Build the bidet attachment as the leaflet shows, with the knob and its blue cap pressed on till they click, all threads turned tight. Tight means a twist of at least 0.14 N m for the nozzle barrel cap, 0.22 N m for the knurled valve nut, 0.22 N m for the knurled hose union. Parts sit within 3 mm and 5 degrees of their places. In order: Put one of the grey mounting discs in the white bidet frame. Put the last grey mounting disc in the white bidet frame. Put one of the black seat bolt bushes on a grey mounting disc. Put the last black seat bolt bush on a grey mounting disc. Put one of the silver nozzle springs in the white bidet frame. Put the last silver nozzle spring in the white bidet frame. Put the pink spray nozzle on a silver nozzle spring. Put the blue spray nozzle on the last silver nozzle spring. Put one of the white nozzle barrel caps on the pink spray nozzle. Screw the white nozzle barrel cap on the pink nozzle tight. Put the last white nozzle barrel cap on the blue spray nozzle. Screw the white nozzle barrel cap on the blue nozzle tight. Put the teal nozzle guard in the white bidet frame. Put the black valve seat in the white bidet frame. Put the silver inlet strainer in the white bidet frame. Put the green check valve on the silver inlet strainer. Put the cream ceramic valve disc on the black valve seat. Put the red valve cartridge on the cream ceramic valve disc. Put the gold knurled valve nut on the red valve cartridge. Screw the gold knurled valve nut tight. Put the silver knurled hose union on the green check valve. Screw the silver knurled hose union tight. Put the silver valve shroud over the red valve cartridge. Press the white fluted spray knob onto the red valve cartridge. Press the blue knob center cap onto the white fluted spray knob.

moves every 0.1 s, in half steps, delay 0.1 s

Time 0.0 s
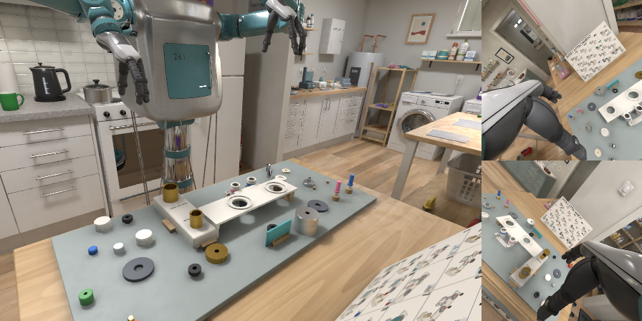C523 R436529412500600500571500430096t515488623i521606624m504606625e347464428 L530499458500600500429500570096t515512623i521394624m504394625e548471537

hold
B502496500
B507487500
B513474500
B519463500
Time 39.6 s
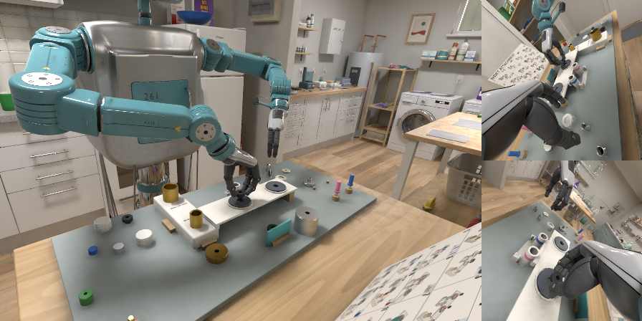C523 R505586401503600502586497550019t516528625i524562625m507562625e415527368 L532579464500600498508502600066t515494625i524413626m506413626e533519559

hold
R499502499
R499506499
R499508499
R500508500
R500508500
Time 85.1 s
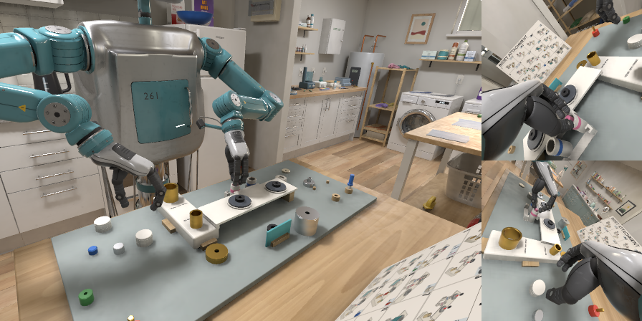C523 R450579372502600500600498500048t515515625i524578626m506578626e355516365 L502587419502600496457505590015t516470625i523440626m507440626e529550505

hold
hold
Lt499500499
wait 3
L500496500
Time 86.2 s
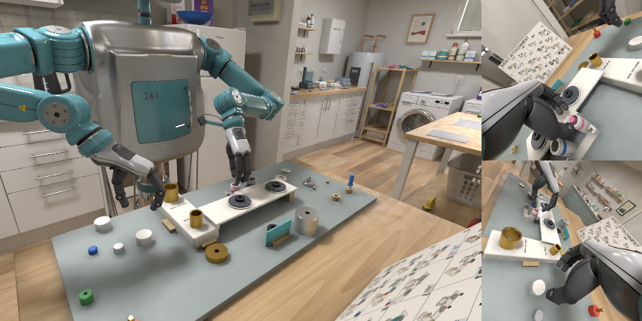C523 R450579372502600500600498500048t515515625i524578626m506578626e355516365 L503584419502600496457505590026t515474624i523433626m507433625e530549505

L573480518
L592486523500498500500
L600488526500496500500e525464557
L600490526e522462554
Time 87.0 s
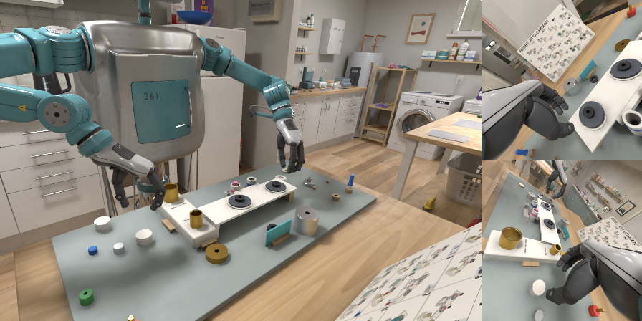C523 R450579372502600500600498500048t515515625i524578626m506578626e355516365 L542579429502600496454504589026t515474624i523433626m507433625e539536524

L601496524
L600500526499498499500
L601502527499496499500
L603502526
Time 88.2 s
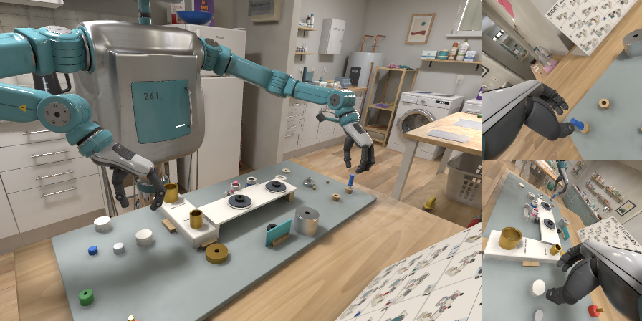C523 R450579372502600500600498500048t515515625i524578626m506578626e355516365 L596583442502600496450505586026t515474624i523433626m507433625e541531522

hold
hold
hold
hold
L500508500e501496501
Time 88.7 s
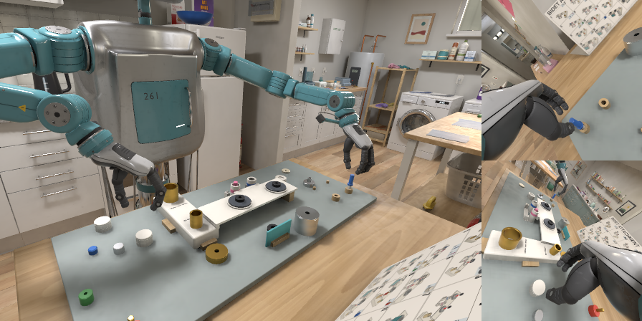C523 R450579372502600500600498500048t515515625i524578626m506578626e355516365 L596584442502600496449505586026t515474624i523433626m507433625e541532522

L499518501
L499518501
L500518500
L501516499
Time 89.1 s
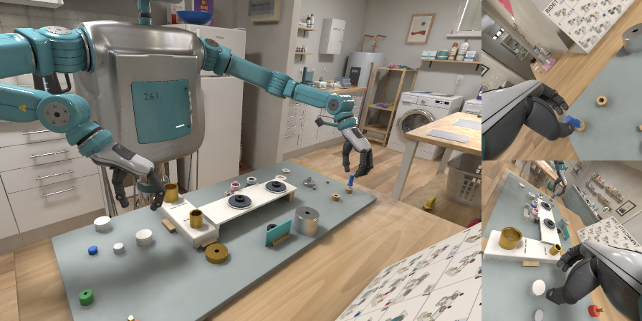C523 R450579372502600500600498500048t515515625i524578626m506578626e355516365 L595587442502600496449505586026t515474624i523433626m507433625e541532522

L500514500
L499510501
hold
hold
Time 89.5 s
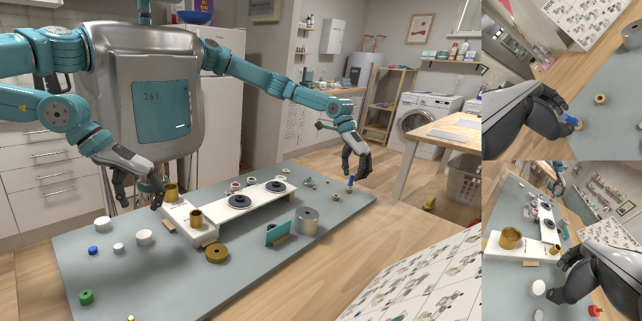C523 R450579372502600500600498500048t515515625i524578626m506578626e355516365 L595589442502600496449505586026t515474624i523433626m507433625e540533522

L501500499
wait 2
Lt500498500i500504499m500502500
Lt500496500i500506499m500505500
Li500506500
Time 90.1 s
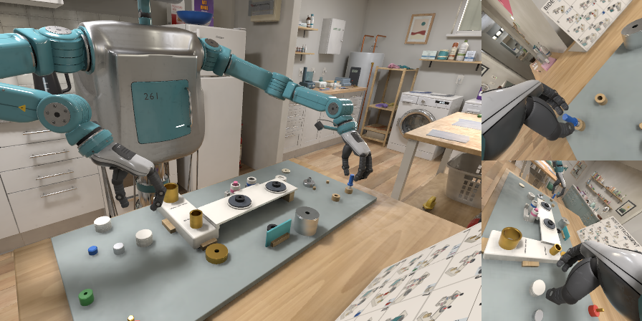C523 R450579372502600500600498500048t515515625i524578626m506578626e355516365 L596589442502600496449505586026t515474624i523433626m507433625e540533521

Lt500496500m500505500
Lt500497500i500504500m500505500
Lt500497500i500505500m500505500
Lt500497500i500505500m500505500
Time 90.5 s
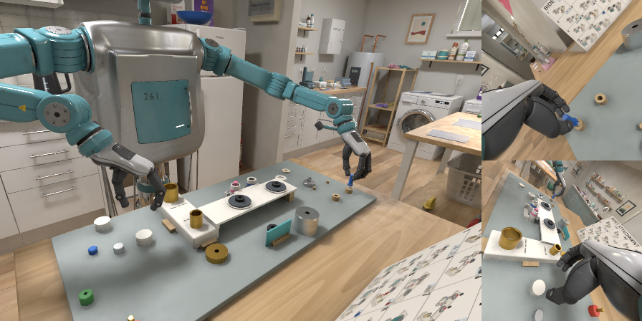C523 R450579372502600500600498500048t515515625i524578626m506578626e355516365 L596589442502600496449505586015t515469624i524440625m507439625e540533521

Lt500496500i500505500m500505500
Lt500496500i500505500m500505500
Lt500501500i500506500m500503500
Lt500497499i500501499m500501499
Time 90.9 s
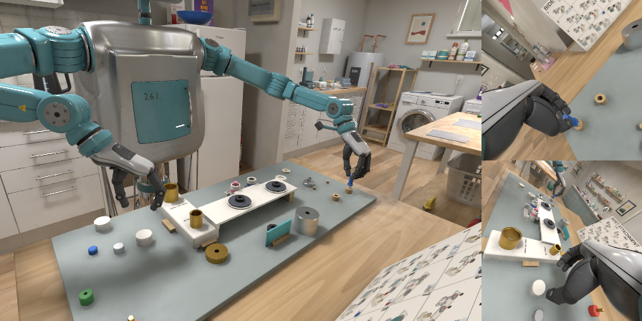C523 R450579372502600500600498500048t515515625i524578626m506578626e355516365 L596589442502600496449505586007t515467624i524445626m507444626e540533521

Lt501493498i499502498m499502498
L500500500i499500499
L500492500i500502499m500503499
L500482500t500495499
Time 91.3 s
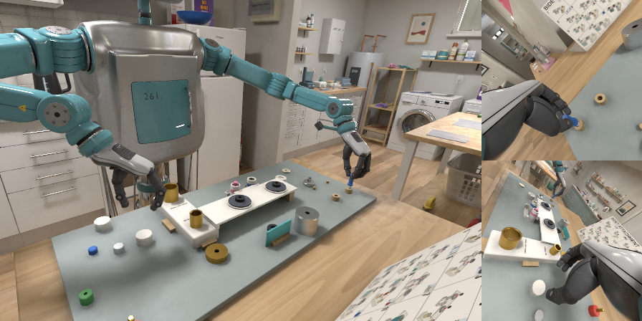C523 R450579372502600500600498500048t515515625i524578626m506578626e355516365 L596589442502600496449505586006t515466624i524446625m506445625e540533521

L500472500i499504499
L497464500i499503499
L480456497
L458450494500502500500
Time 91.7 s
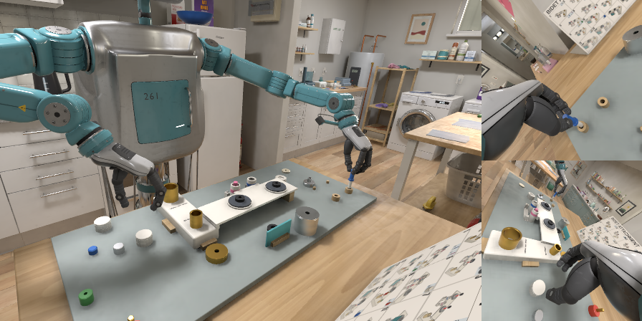C523 R450579372502600500600498500048t515515625i524578626m506578626e355516365 L595584442502600496449505586006t515466624i524446625m507445625e541531523

L431456489500504500500
L408464486500504500500t500493498
L396472484i499503499m499504499
L394478483500504500500
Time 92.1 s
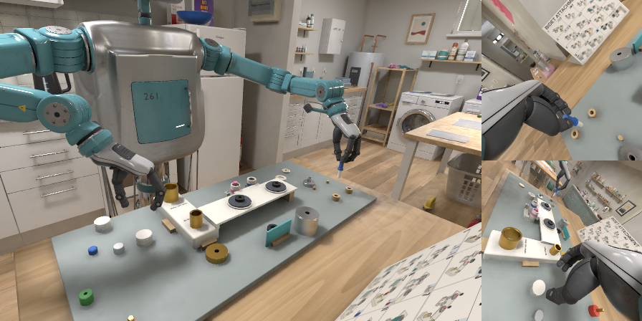C523 R450579372502600500600498500048t515515625i524578626m506578626e355516365 L581574440503600496451505587006t515466624i524446625m507445625e541529530

L394482483t501493498
L391486483501504501500e500498500
L391488483
L393490481500504503500
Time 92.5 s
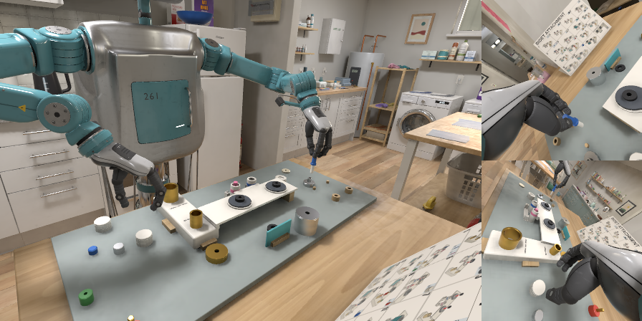C523 R450579372502600500600498500048t515515625i524578626m506578626e355516365 L558570436503600496453505588005t515466624i524446625m506445626e541528533

L393492481500504503500
L393494484501504501500
L391498483500504500500
L396502481500504500500
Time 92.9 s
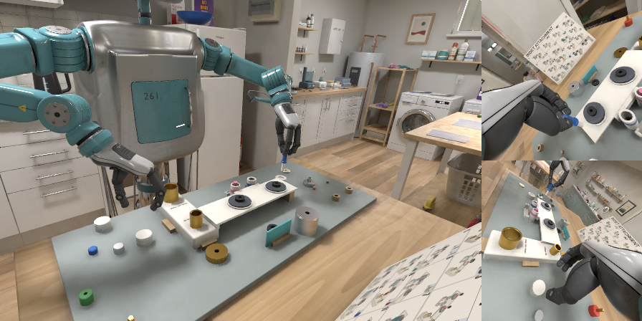C523 R450579372502600500600498500048t515515625i524578626m506578626e355516365 L534568433502600496455505589005t515466624i524446625m506445626e540531527

L413508485
L434514489e494518462
L462518495501502501500
L486518500
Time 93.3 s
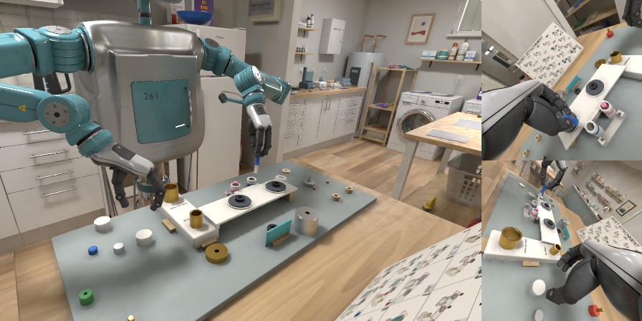C523 R450579372502600500600498500048t515515625i524578626m506578626e355516365 L515570430503600495456505590005t515466624i524446625m506445626e539537517

L497512500
hold
hold
hold
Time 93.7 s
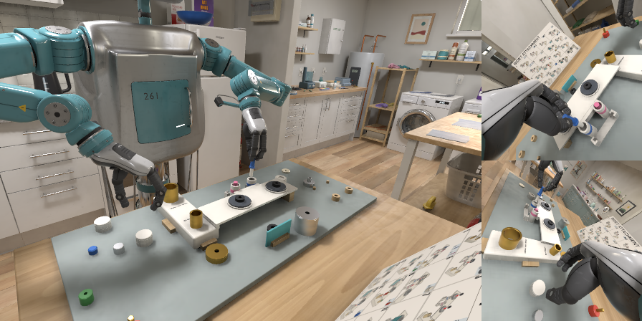C523 R450579372502600500600498500048t515515625i524578626m506578626e355516365 L513572430502600496457504590005t515466624i524446625m506445626e538538517

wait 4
L501502499500500497500
L501506499501500496500
L500508500t499493498m500504498
L500508500
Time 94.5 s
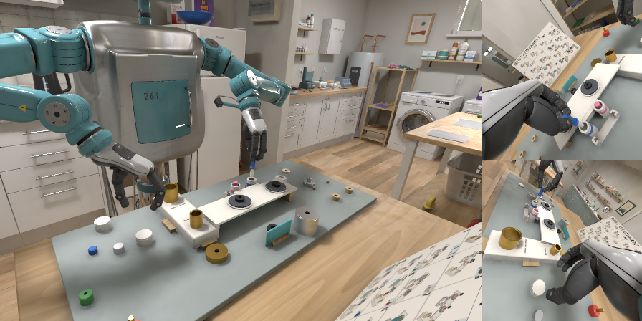C523 R450579372502600500600498500048t515515625i524578626m506578626e355516365 L514573429504600496457505590005t515466624i524446625m506445626e538538516

L500508500
L500508500
L500510500
L500512500
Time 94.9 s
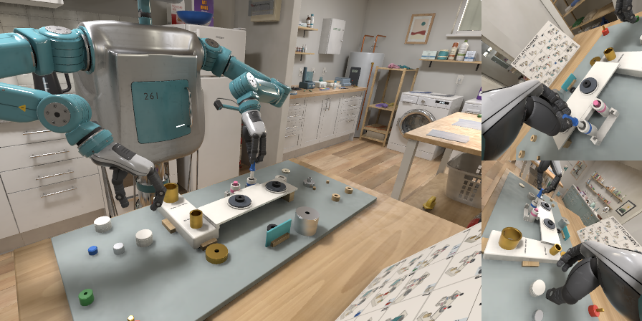C523 R450579372502600500600498500048t515515625i524578626m506578626e355516365 L514574429504600497457505590005t515466624i524446625m506445626e538539517

L500512500
L500512500
L500512500
L500510500
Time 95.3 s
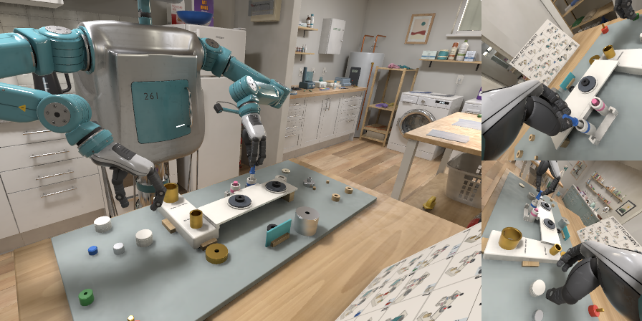C523 R450579372502600500600498500048t515515625i524578626m506578626e355516365 L514577429504600497457505590005t515466624i524446625m506445626e537540517

L500510500
L500512500
L500512500
L500512500
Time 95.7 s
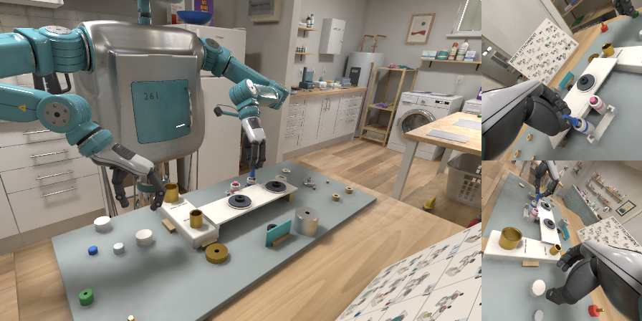C523 R450579372502600500600498500048t515515625i524578626m506578626e355516365 L514579429504600497457505590005t515466624i524446625m506445626e537541518

L500510500
L500506500
L500508500
L500510500
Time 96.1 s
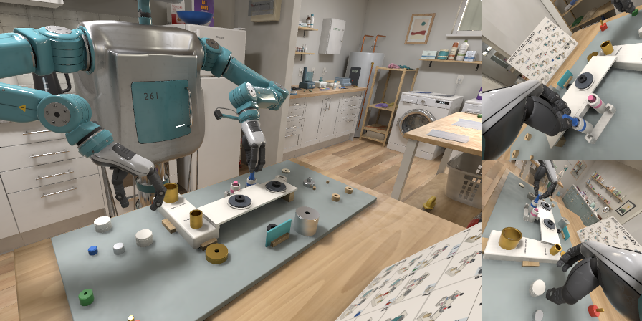C523 R450579372502600500600498500048t515515625i524578626m506578626e355516365 L514582429504600497457505590005t515466624i524446625m506445626e536542518

L500512500
L500512500
L500512500
L500510500
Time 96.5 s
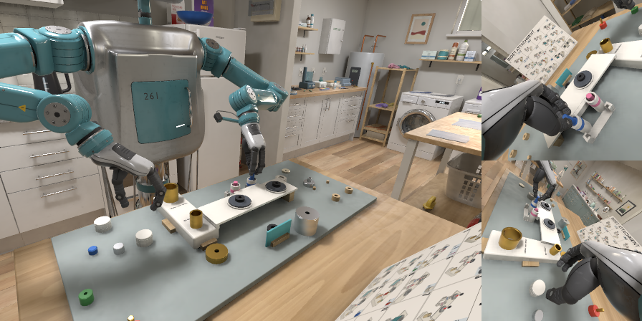C523 R450579372502600500600498500048t515515625i524578626m506578626e355516365 L514584429504600497457505590005t515466624i524446625m506445626e536543518

L500510500
L500512500
hold
L500504500
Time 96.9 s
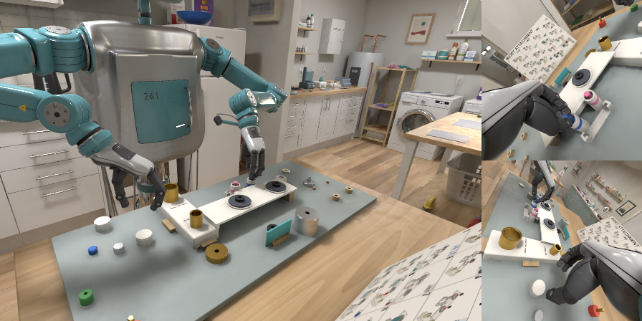C523 R450579372502600500600498500048t515515625i524578626m506578626e355516365 L514586429504600497457505590005t515466624i524446625m506445626e535544519

L500502500
hold
hold
R500522500 Lt500496499i500502499m500502498
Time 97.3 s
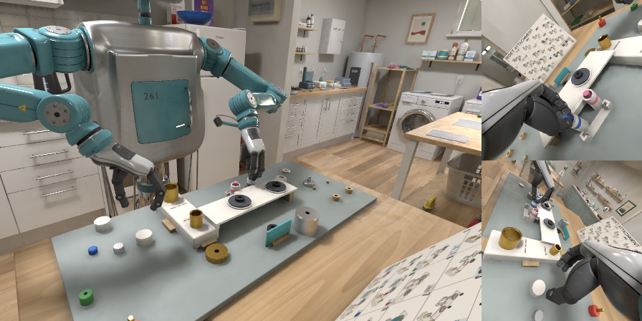C523 R450579372502600500600498500048t515515625i524578626m506578626e355516365 L514587429504600497457505590005t515466624i524446625m506445626e535544519

R500544500 Lt500499500i500501500m500501500
R500556500500498500500 Lt500501500i500499500m500499500
R500560500 Lt500502500i500498500m500498500
R500546500 L500496500t500502500i500497500m500498500
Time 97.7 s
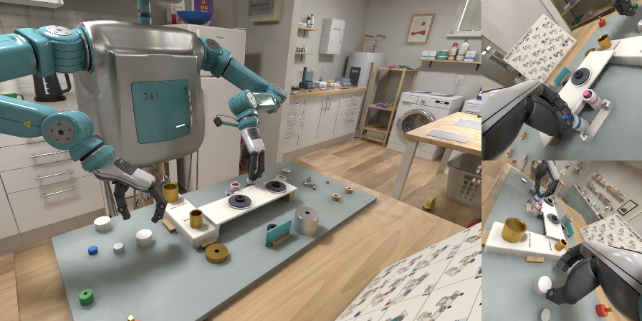C523 R450587372502600500600498501048t515515625i524578626m506578626e356519365 L514587429504600497457505590007t515467624i524446626m506444626e535544519

R500526500 L501492501t500503500i500497500m500497500
R500512500 L504484504t500507500i500490500m500490500
L507476510t500512500i500485500m500485500
L518472527501498501500t500516500i499484500m500482500
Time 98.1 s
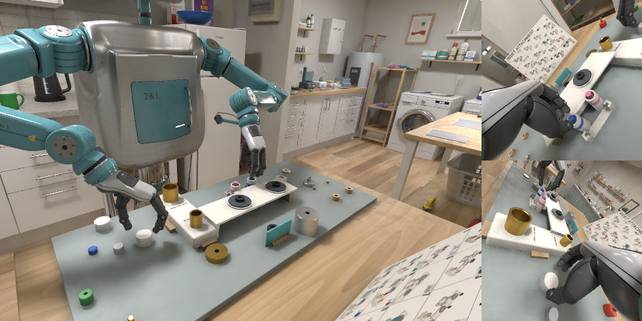C523 R450594372502600500600498501048t515515625i524578626m506578626e357522365 L514584430504600497457505590019t515472624i524439625m506438626e535544519

L533472546t500515500i500484500m500485500e515464553
L546476562501496501500t501509500e513456574
L553482572t501503500e506452586
L555486574501496501500
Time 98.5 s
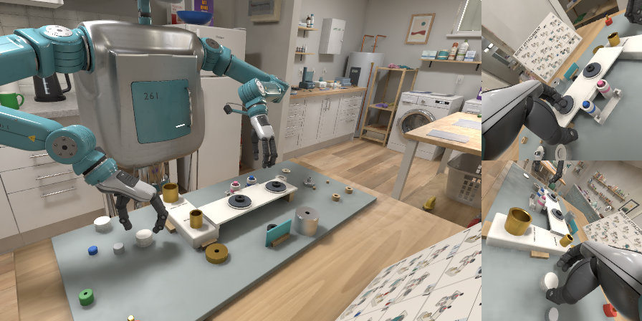C523 R450594372502600500600498501048t515515625i524578626m506578626e357522365 L522579441503600497455504589051t515487624i524421625m506420626e538537530

L554488576500496503500
L554490576500496503500
L557494576501496501500
L557498576501496501500
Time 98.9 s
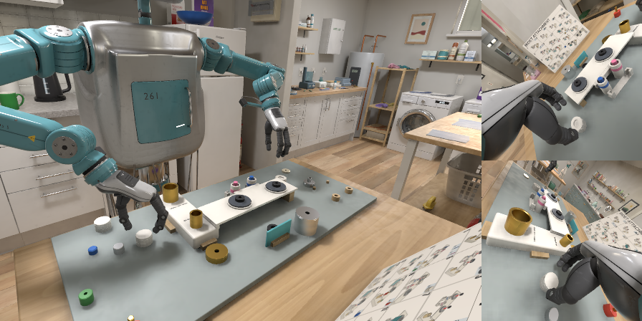C523 R450594372502600500600498501048t515515625i524578626m506578626e357522365 L534576457502600497453503588052t515487624i524420625m506420626e536525550

L555500574501496501500
L548504567500496500500
L540510556500496500500
L528514537
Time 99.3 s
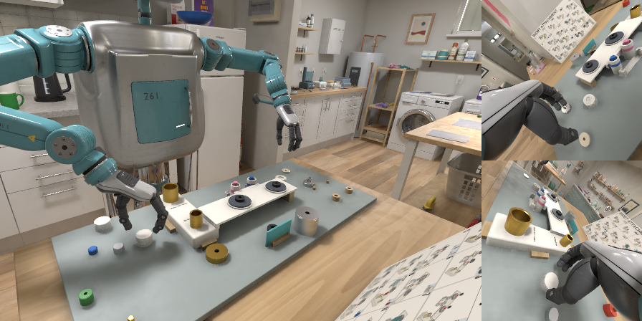C523 R450594372502600500600498501048t515515625i524578626m506578626e357522365 L546577472502600498450503587052t515487624i524420625m506420626e530514565

L518516521501498501500
L507510510
hold
hold
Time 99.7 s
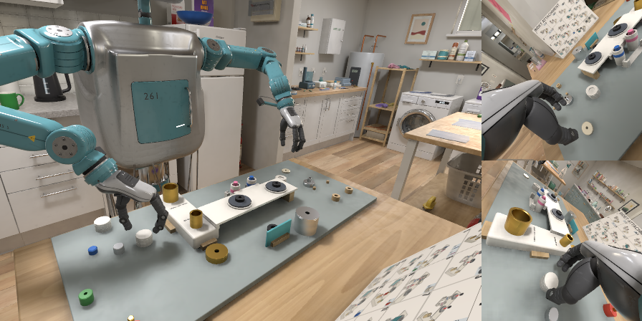C523 R450594372502600500600498501048t515515625i524578626m506578626e357522365 L549579477501600498449502586052t515487624i524420625m506420626e527511568

hold
hold
R500508500
R500518500
R500522500
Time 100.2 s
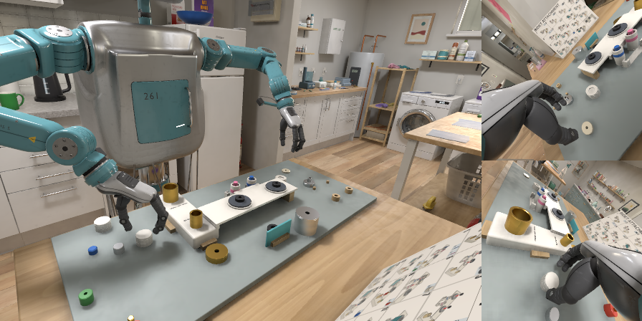C523 R450595372502600500600498501048t515515625i524578626m506578626e358522365 L549579477501600498449502586052t515487624i524420625m506420626e527511568

R500520500
R500516500
R500514500e506500497
R500510500
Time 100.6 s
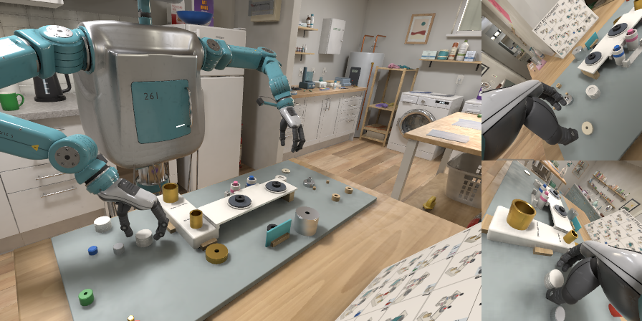C523 R450599372502600500600498501048t515515625i524578626m506578626e359524365 L549579477501600498449502586052t515487624i524420625m506420626e527511568

R501504499
R500502500
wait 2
Rt500504500i500497500m500496500
Rt500507500i500494500m500494500
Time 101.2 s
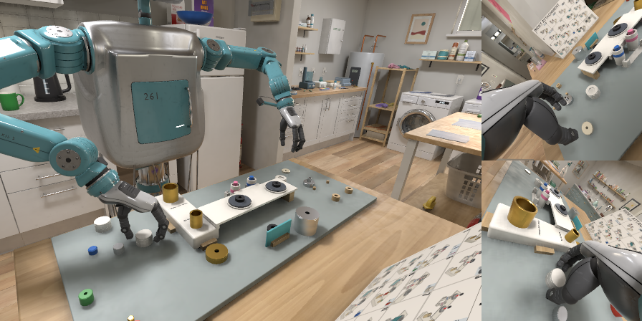C523 R450600372502600500600498501048t515515625i524578626m506578626e359524365 L549579477501600498449502586052t515487624i524420625m506420626e527511568

hold
Rt500505500i500494500m500494500
Rt500505500i500494500m500494500
Rt500505500i500494500m500494500
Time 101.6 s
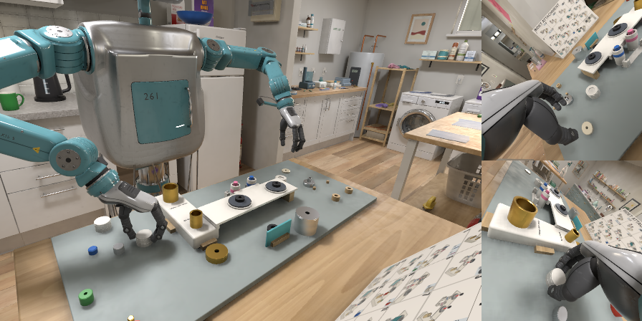C523 R450600372502600500600498501034t515522625i524572626m506571626e359524365 L549579477501600498449502586052t515487624i524420625m506420626e527511568

Rt500500499i500494500m500499500
Rt500504499i500498499m500497499
Rt501509498i499497499m500496498
Rt501511498
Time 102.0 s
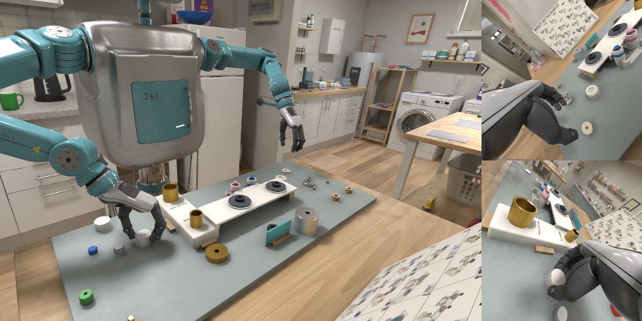C523 R450600372502600500600498501032t515522624i524568626m506569626e359524365 L549579477501600498449502586052t515487624i524420625m506420626e527511568

R500498500t501509498
R500488500
R503474503500496500500t501508499m500495499
R513460510500486500500i500496499
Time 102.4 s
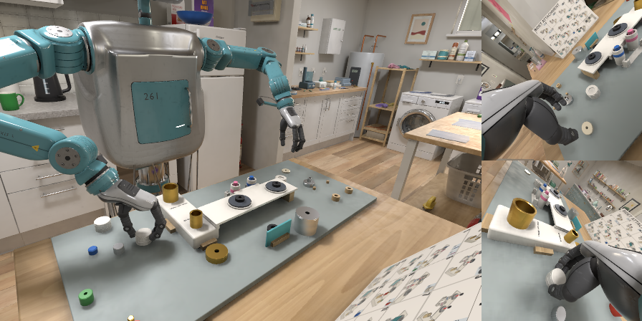C523 R450599372502600500600498501031t515523624i524569626m506569626e359523365 L549579477501600498449502586052t515487624i524420625m506420626e527511568

R524450522500478500500
R540450539500472500500
R554454550500468500500
R561460558501468501500
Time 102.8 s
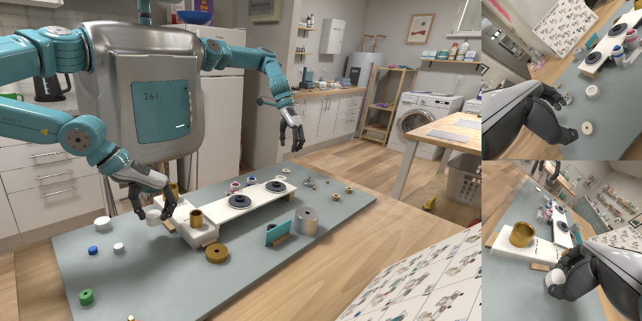C523 R457588378502600500598498519030t515523625i524568625m506569626e363521363 L549579477501600498449502586052t515487624i524420625m506420626e527511568

R564466560501468501500
R568474562500466500500e584496489
R568478562501466499500
R567482563501466499500
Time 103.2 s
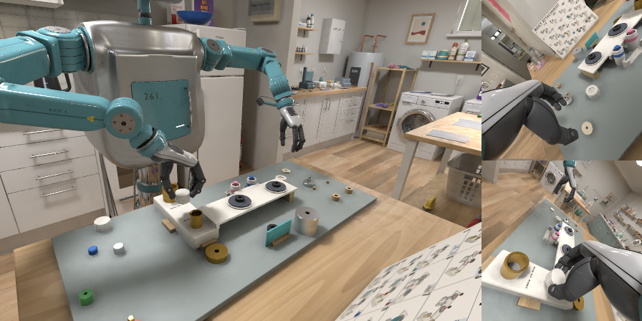C523 R471582391502600501590498543030t515523625i524568625m506569626e379521360 L549579477501600499449502586052t515487624i524420625m506420626e527511568

R568484565500466500500
R568488565500466500500
R568492565500468500500t501510498m500495498
R568496565500468497500t501511498i499496499e593504530
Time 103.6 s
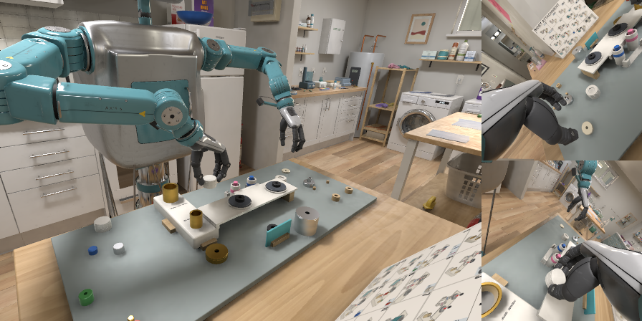C523 R486579405501600502576498565030t515523625i524568625m506569626e400522361 L549579477501600499449502586052t515487624i524420625m506420626e527511568

R567500563500468497500t501512498m500494498
R556508552500472500500
R540514539500478500500i499495499
R522516520500488500500
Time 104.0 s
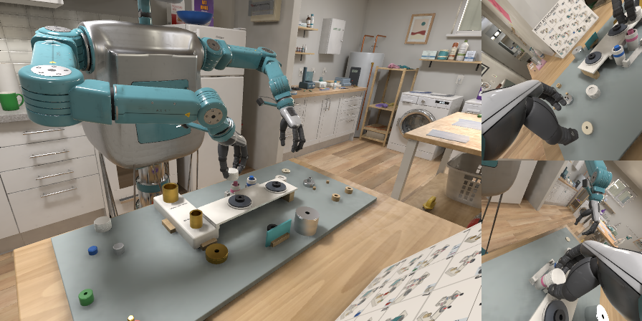C523 R498579417501600502562498579030t515523625i524568625m507569626e419524369 L549579477501600499449502586052t515487624i524420625m506420626e527511568

R508514506
R500510500500500497500t500510498i500496499m500495498 L500500500
Rt500508498i500497499m500496498
R500500500500500500500
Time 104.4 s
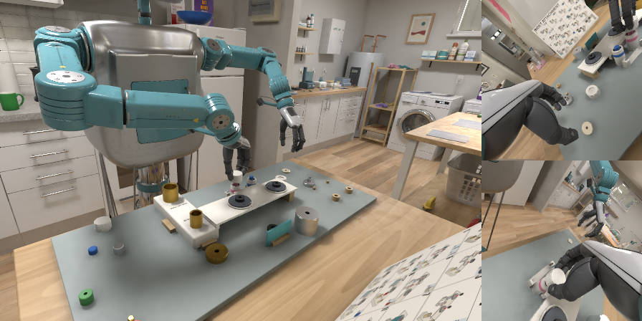C523 R501582419501600502557497582030t515523625i524568625m507569626e423526372 L549579477501600498449502586052t515487624i524420625m506420626e527511568

hold
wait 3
R500502500
R500504500
R497506500499500501500
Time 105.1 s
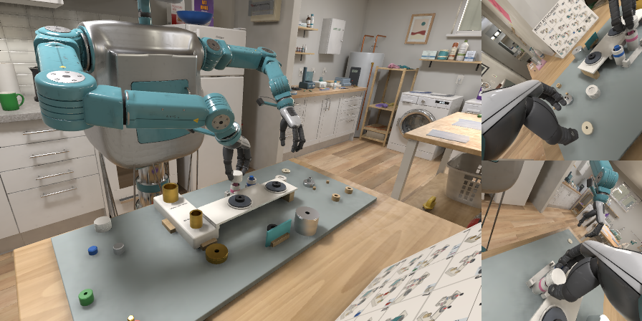C523 R501582419501600502557497582030t515523624i524568625m507569625e423526372 L549579477501600498449502586052t515487624i524420625m506420626e527511568

R499510501
R500510500
R500510500
R500508500
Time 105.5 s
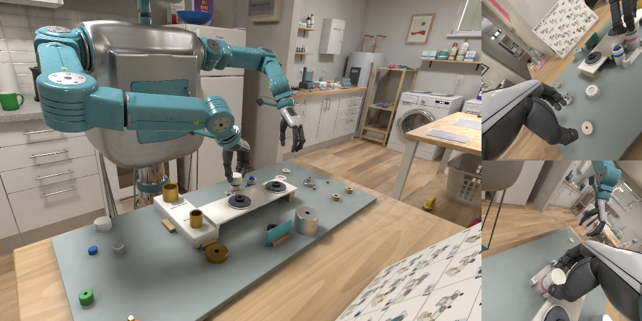C523 R501584419501600502557498582030t515523624i524568625m507569625e423527372 L549579477501600498449502586052t515487624i524420625m506420626e527511568

R500508500
R500506500
R500506500
hold
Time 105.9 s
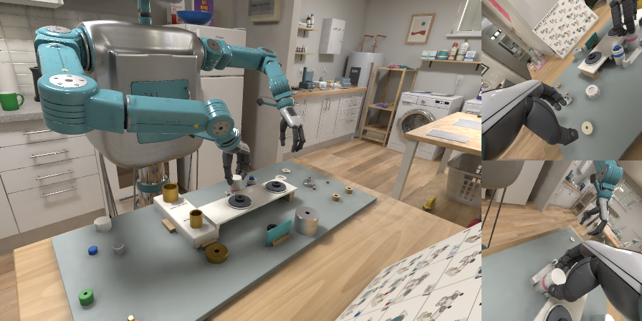C523 R501586419501600502557498582030t515523624i524568625m507569625e423528373 L549579477501600498449502586052t515487624i524420625m506420626e527511568

R500504500
hold
hold
hold
